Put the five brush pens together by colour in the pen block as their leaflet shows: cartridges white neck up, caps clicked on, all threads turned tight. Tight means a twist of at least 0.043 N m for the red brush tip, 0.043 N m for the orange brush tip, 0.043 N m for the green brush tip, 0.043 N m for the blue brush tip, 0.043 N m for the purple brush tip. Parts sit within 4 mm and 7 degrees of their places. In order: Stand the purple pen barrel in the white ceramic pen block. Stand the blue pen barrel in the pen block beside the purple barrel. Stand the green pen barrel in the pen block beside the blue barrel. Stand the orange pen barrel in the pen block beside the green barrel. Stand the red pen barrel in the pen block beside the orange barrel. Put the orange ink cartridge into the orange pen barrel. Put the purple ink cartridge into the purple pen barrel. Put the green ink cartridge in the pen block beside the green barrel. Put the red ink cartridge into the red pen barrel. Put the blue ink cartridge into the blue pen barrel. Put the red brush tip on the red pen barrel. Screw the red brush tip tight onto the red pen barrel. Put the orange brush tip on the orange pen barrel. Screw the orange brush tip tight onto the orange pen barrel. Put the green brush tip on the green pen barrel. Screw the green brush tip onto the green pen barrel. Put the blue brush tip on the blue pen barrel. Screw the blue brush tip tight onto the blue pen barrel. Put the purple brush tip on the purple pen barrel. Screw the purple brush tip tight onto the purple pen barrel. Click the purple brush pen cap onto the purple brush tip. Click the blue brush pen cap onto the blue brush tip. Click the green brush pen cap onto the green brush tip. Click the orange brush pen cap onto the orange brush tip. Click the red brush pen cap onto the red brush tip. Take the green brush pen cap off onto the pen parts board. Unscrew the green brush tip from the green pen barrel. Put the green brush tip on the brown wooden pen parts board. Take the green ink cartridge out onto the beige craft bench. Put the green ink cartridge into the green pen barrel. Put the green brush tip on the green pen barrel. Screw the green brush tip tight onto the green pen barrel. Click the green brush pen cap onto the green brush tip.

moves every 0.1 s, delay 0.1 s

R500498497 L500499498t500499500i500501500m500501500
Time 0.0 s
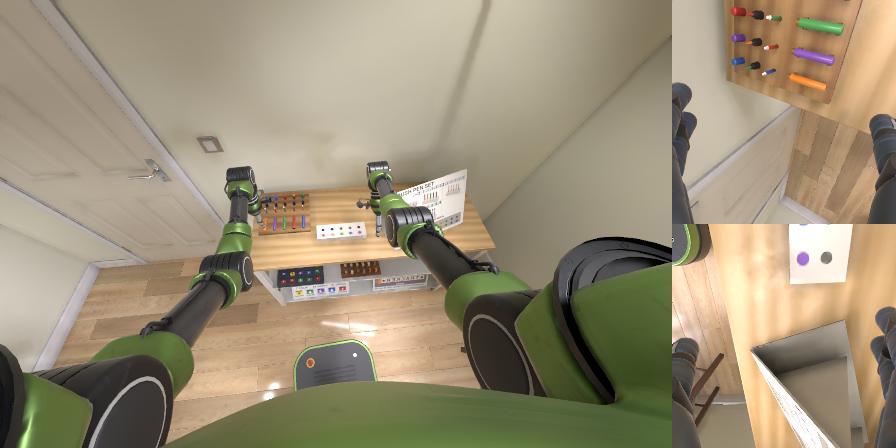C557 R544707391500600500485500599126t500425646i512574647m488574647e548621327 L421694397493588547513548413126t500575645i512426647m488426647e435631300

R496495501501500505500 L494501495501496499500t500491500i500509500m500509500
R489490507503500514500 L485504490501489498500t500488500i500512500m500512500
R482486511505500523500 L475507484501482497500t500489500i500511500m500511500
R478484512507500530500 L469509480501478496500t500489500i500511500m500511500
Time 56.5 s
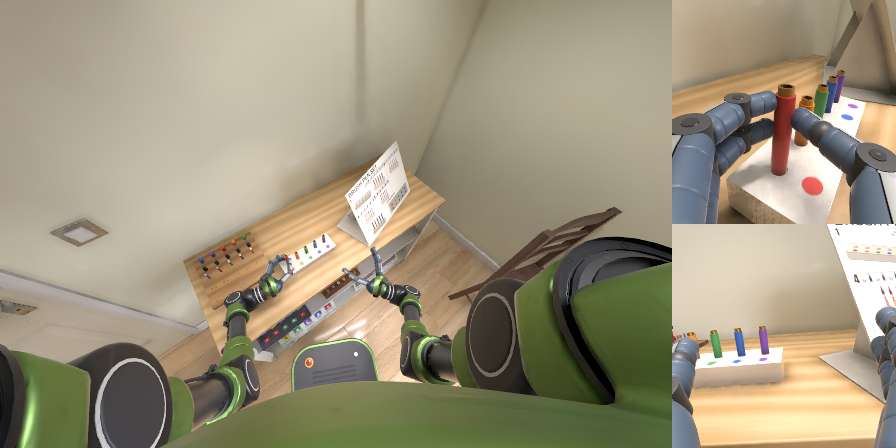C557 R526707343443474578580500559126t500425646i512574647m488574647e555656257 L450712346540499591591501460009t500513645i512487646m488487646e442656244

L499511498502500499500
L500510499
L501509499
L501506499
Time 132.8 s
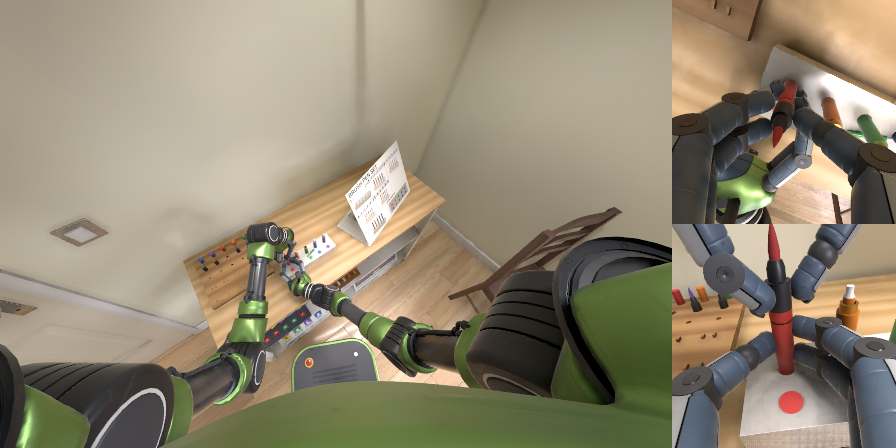C557 R452718346448511584585500553008t500487645i512512646m488512646e544655263 L451707347492599489551513585012t500515645i512486646m488485646e445655252

L501500500500493501500t500499500i500501500m500501500
L501500499500505501500t500496498i500504498m500503499
L502500498500525500500t500492496i500507497m500506497
L502500497499545500500t500490496i500508497m500507497
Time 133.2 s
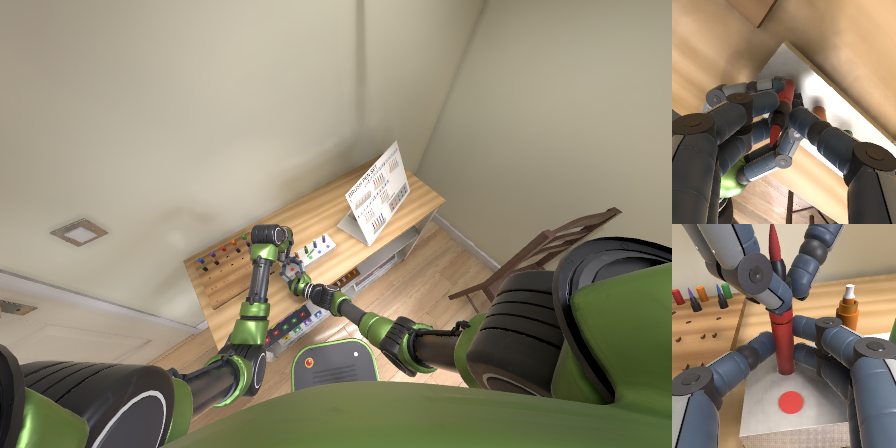C557 R452718346448511584585500553008t500487645i512512646m488512646e544655263 L452706348494599489534513593007t500512645i512488647m488487646e445655252

L502499498499558500500t500491496i500508497
L502499498499562499500t500490496i500509497m500507498
L502499498499562499500
L501499498499562499500
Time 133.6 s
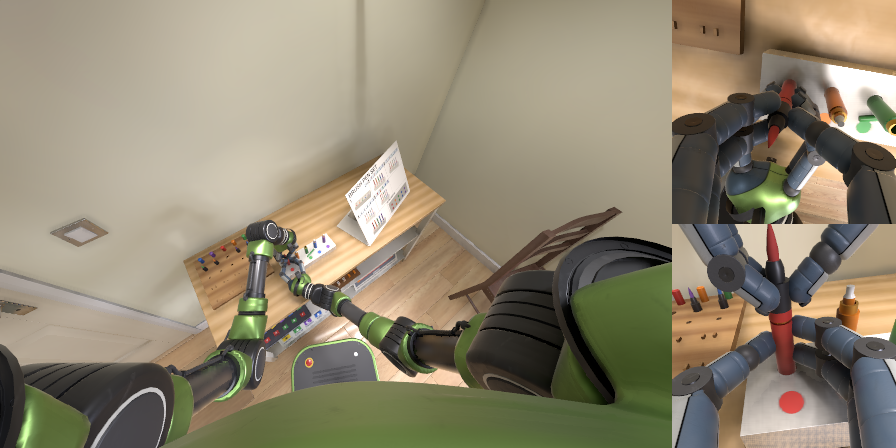C557 R452718345448511584585500553008t500487645i512512646m488512646e544655263 L452707347488599492577514562004t500510644i512489646m488489645e445655255

L501499497499562499500m500507497
L500499497499559499500t500493497i500507497m500506498
L501499498499543499500t500498499i500502499m500502499
L501498499499525499500t500501500i500499500m500499500
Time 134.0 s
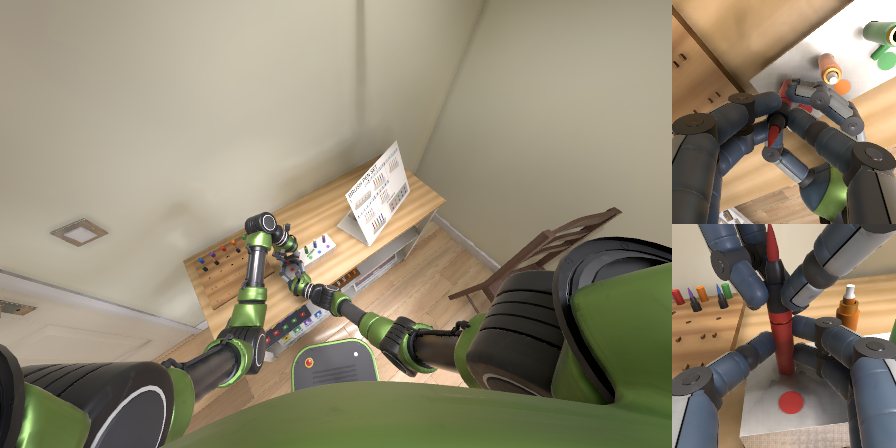C557 R452718345448511584585500553008t500487645i512512646m488512646e544655263 L452707346486599502598514489004t500510644i512489646m488489646e444653262

L500499499499507500500t500502500i500498500m500498500
L499499500500494500500t500503500i500497500m500497500
L499499501500474501500t500504500i500496500m500496500
L499499501501455501500t500506500i500494500m500494500
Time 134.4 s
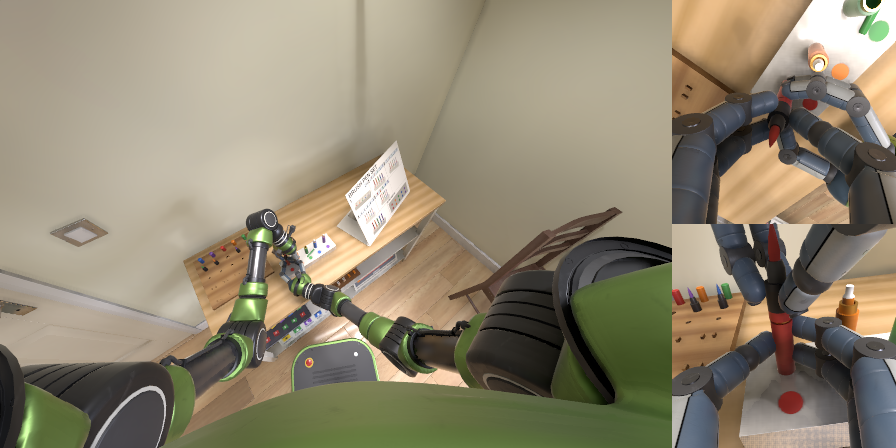C557 R452718345448511584585500553008t500487645i512512646m488512646e544655263 L452707346488599504592513463009t500513644i512487646m488487646e444652264

L500499501501443500500t500505501i500496500
L501499500502439500500
L501499500502438500500t500502501m500499501
L500499500502438500500t500497500i500504500m500503500
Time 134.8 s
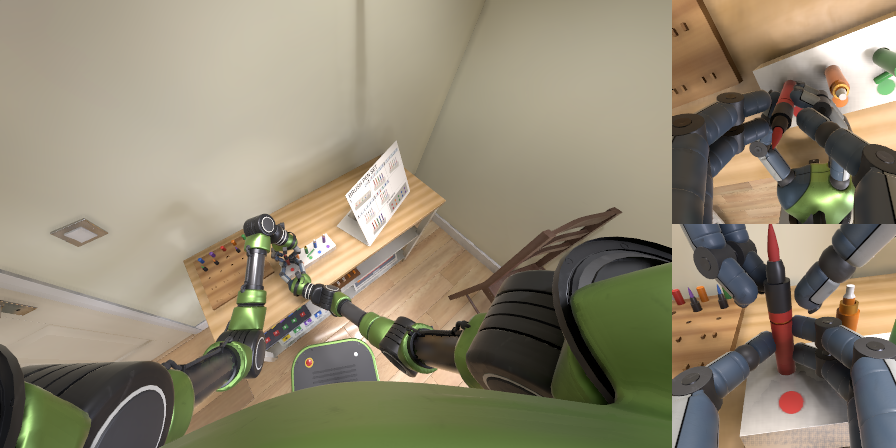C557 R452718345448511584585500553008t500487645i512512646m488512646e544655263 L452707347487599498598514515019t500518645i512482646m488482646e444654258

L500499500502438500500t500495500i500505500m500504500
L500499501502441500500t500495500m500505500
L501500501502457500500t500495500i500505500m500504500
L501499501501475500500i500504500m500504500
